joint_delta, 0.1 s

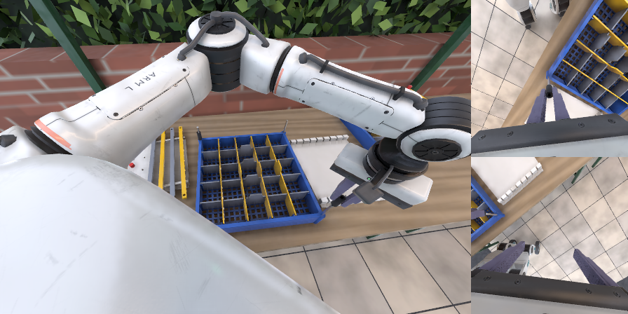R joints 94 77 -66 116 -76 115 47, 350 -370 295, 0 1 -100, -8 -100 -1, 128. L joints 101 -1 -99 87 92 -80 79, 434 -89 170, 17 -3 -99, 17 99 0, 17. Torso joints 385. Base. Head 33 50. Camera 135 42 550, 54 35 -77, 54 -84 0

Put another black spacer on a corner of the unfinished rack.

L498501498503497502503483 B500500500
